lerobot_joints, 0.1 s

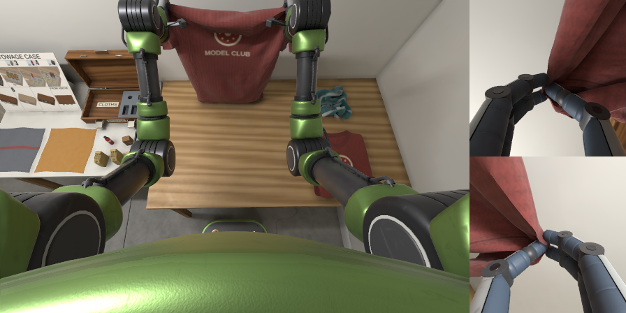R joints -5 31 101 -3 -94 3, 793 -176 567, 98 1 -20, 20 1 98, 0, tips 0 -9 145, 12 2 146, -12 3 147. L joints 0 30 102 -1 -93 -1, 791 224 566, 98 0 -20, -20 3 -98, 0, tips 0 6 145, 12 -8 146, -12 -6 146. Torso joints 841. Base. Head 0 68. Camera 93 0 1021, 37 0 -93, 0 -100 0
{"right_j1.pos": -5.0, "right_j2.pos": 31.0, "right_j3.pos": 101.1, "right_j4.pos": -3.3, "right_j5.pos": -93.7, "right_j6.pos": 2.8, "right_grip.pos": 0, "right_thumb_x.pos": 0.0, "right_thumb_y.pos": -8.9, "right_thumb_z.pos": 144.7, "right_index_x.pos": 11.5, "right_index_y.pos": 2.5, "right_index_z.pos": 146.3, "right_middle_x.pos": -11.5, "right_middle_y.pos": 3.1, "right_middle_z.pos": 146.6, "left_j1.pos": 0.0, "left_j2.pos": 30.3, "left_j3.pos": 102.1, "left_j4.pos": -1.0, "left_j5.pos": -93.4, "left_j6.pos": -1.3, "left_grip.pos": 0, "left_thumb_x.pos": 0.0, "left_thumb_y.pos": 5.5, "left_thumb_z.pos": 144.6, "left_index_x.pos": 11.5, "left_index_y.pos": -7.5, "left_index_z.pos": 146.5, "left_middle_x.pos": -11.5, "left_middle_y.pos": -6.0, "left_middle_z.pos": 146.1, "t1.pos": 840.8, "forward.pos": 0.0, "left.pos": 0.0, "turn_left.pos": 0.0, "pan.pos": -0.1, "tilt.pos": 67.9}

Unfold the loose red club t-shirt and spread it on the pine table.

{"right_j1.pos": -4.6, "right_j2.pos": 36.4, "right_j3.pos": 97.6, "right_j4.pos": -3.1, "right_j5.pos": -93.6, "right_j6.pos": 2.4, "right_grip.pos": 0, "right_thumb_x.pos": 0.0, "right_thumb_y.pos": 19.1, "right_thumb_z.pos": 127.7, "right_index_x.pos": 11.5, "right_index_y.pos": -20.1, "right_index_z.pos": 133.0, "right_middle_x.pos": -11.5, "right_middle_y.pos": -20.0, "right_middle_z.pos": 133.3, "left_j1.pos": -0.1, "left_j2.pos": 35.7, "left_j3.pos": 98.6, "left_j4.pos": -0.7, "left_j5.pos": -93.3, "left_j6.pos": -0.8, "left_grip.pos": 0, "left_thumb_x.pos": 0.0, "left_thumb_y.pos": -21.7, "left_thumb_z.pos": 127.1, "left_index_x.pos": 11.5, "left_index_y.pos": 15.1, "left_index_z.pos": 134.8, "left_middle_x.pos": -11.5, "left_middle_y.pos": 15.9, "left_middle_z.pos": 134.1, "t1.pos": 840.8, "forward.pos": 0.0, "left.pos": 0.0, "turn_left.pos": 0.0, "pan.pos": -0.1, "tilt.pos": 67.9}
